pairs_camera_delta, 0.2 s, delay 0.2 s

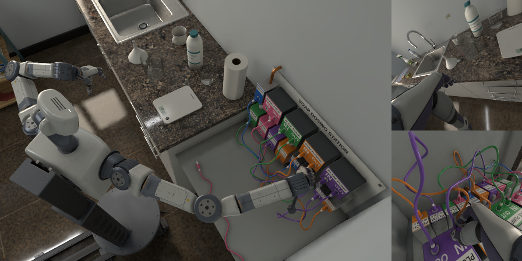R 491 215 1180, 91 18 37, -33 -20 92, 0, tips 15 38 125, 16 55 126, 6 44 71, -10 40 63, -21 39 57. L -482 -224 1424, 4 50 87, -46 78 -42, 96, tips 15 12 123, 21 -106 124, 4 -106 125, -13 -107 122, -28 -104 102. Base. Camera 1375, -4 -50 -87

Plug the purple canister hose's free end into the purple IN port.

R: position x=+16 y=-11 z=+2 rotation rx=+0.1 ry=+0.3 rz=-0.4 thumb thumb_x=+2 thumb_y=+18 thumb_z=-7 index index_x=+4 index_y=-19 index_z=-8 middle middle_x=+0 middle_y=+0 middle_z=-5 ring ring_x=+0 ring_y=+0 ring_z=-5 little little_x=+0 little_y=+1 little_z=-4 | L: position x=+2 y=-1 z=+1 rotation rx=-0.1 ry=-0.1 rz=+0.0
